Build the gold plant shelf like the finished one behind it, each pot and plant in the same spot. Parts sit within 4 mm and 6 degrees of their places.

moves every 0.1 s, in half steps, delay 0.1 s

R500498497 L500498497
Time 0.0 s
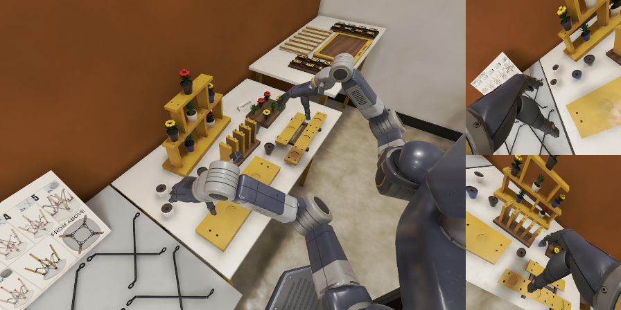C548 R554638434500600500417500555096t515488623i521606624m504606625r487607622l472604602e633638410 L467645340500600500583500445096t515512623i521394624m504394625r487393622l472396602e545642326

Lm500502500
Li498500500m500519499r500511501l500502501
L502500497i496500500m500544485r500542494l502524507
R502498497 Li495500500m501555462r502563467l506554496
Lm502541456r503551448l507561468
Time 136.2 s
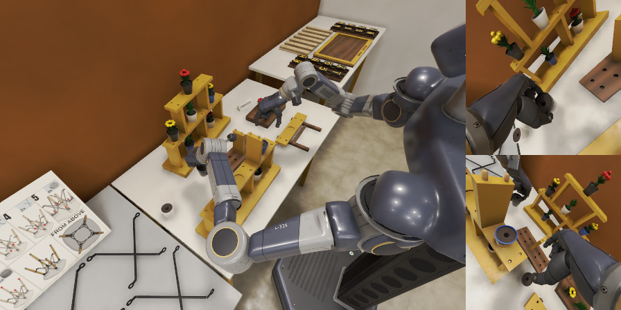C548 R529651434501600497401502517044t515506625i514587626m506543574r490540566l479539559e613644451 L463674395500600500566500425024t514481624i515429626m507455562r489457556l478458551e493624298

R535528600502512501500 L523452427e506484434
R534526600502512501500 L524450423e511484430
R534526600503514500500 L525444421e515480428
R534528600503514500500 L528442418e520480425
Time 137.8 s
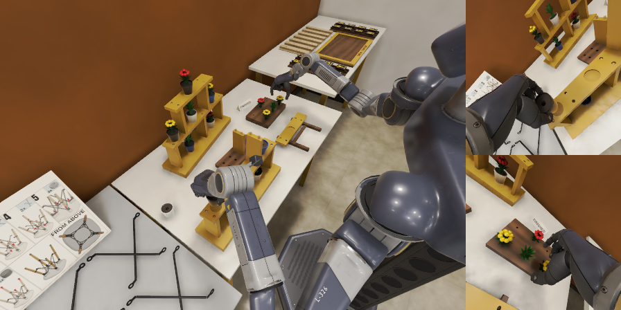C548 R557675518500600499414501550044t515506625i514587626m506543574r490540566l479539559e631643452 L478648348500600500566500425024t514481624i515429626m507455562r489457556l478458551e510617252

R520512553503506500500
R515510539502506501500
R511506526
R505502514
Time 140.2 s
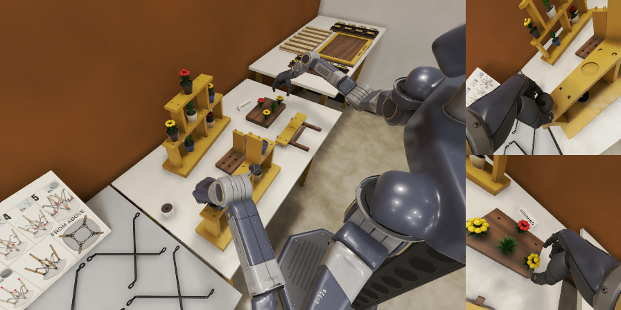C548 R561678531500600500416500555044t515506625i514587626m506543574r490540566l479539559e627638455 L479657347501600500566499425024t515482624i515429626m507455562r489457556l478458551e512621252

R498530499506502505500t500503500
R500538497i501496500
R501536498503500502500t500503500i500496500
R500528497t500503500i500496500
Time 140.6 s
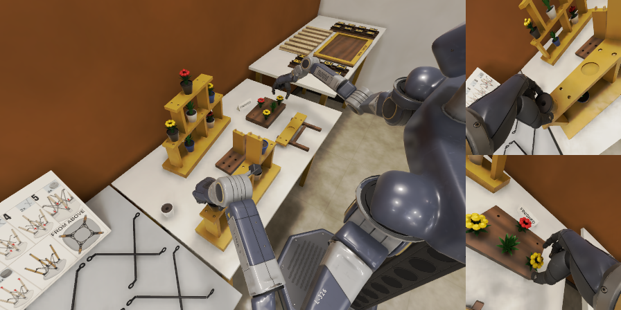C548 R560684531498600502417497555040t515508625i515584626m506543574r490540566l479539559e627641453 L479657347501600500566499425024t515482624i515429626m507455562r489457556l478458551e512621252

R501516498i500495500
R501506498t500503500i500495500
Rt500503500i500495500 Lt500488498
Rt500503500i500495500
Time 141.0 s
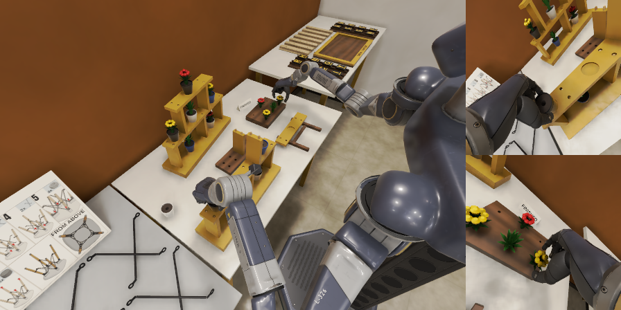C548 R560688531497600503417496555034t515511625i515578626m506543574r490540566l479539559e627643452 L479657347501600500566499425024t515482624i515429626m507455562r489457556l478458551e512621252

Rt500504500i500495500
Rt500502500i500498500
Rt500506499i500494499m500500498r500500498l500500498
Rm500500497r500500497
Rt500507499i500493499m500500497l501500497
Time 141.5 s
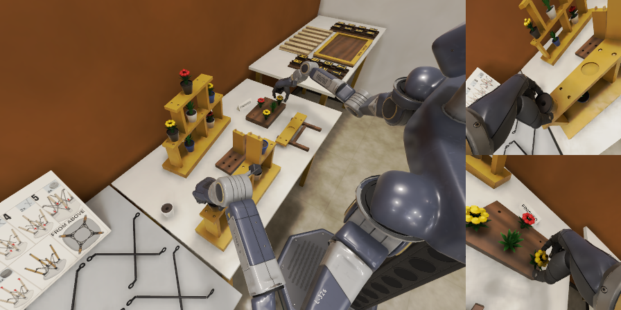C548 R560688531497600503417496555031t515513625i515575626m506543574r490540566l479539559e627643452 L479657347501600500566499425024t515481624i515429626m507455562r489457556l478458551e512621252

Rm500500497r500500497
Ri501493499m500500497r500500497l500500498
Rm500500497l500500498
hold
